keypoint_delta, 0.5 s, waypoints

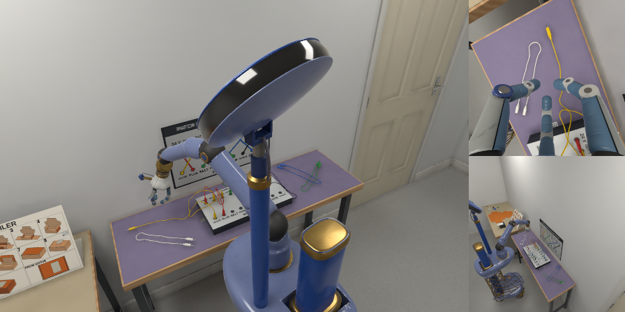R -426 979 1074, -32 94 -10, 43 24 87, 27, tips 0 -21 146, 19 10 146, -19 11 147. Base. Camera 1157, -3 57 82, 100 6 0

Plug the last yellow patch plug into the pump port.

R467543516427449499453484470t500500500i500500500m500501500 B500500500
